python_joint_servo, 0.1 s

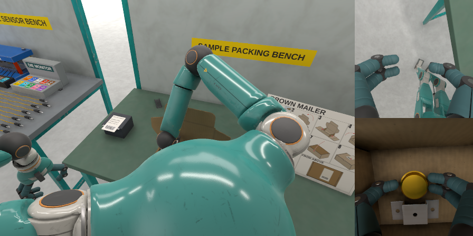R joints 119 20 -130 118 -107 48 79, 344 -88 10, 21 -21 -96, -69 -72 1, 49, tips 0 -35 132, 12 30 130, -12 33 133. L joints 67 107 -67 135 -94 68 -16, 329 375 153, 13 5 -99, 42 -91 1, 48, tips 0 33 129, 12 -32 131, -12 -32 131. Torso joints 473. Base. Camera -163 105 752, 70 -29 -65, -39 -92 -1
right.servo_j([2.080, 0.344, -2.274, 2.060, -1.866, 0.846, 1.377])
right.gripper.move(0.049)
right.move_thumb(0.000, -0.035, 0.132)
right.move_index(0.012, 0.030, 0.130)
right.move_middle(-0.012, 0.033, 0.133)
left.servo_j([1.164, 1.859, -1.166, 2.359, -1.640, 1.181, -0.277])
left.gripper.move(0.048)
left.move_thumb(0.000, 0.033, 0.129)
left.move_index(0.012, -0.032, 0.131)
left.move_middle(-0.012, -0.032, 0.131)
torso.move(0.473)
base.move(0.000, 0.000, 0.000)

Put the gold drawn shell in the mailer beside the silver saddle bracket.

right.servo_j([2.084, 0.346, -2.272, 2.066, -1.864, 0.848, 1.378])
right.gripper.move(0.057)
right.move_thumb(0.000, -0.037, 0.134)
right.move_index(0.012, 0.036, 0.136)
right.move_middle(-0.012, 0.038, 0.138)
left.servo_j([1.164, 1.858, -1.166, 2.358, -1.640, 1.182, -0.276])
left.gripper.move(0.049)
left.move_thumb(0.000, 0.033, 0.130)
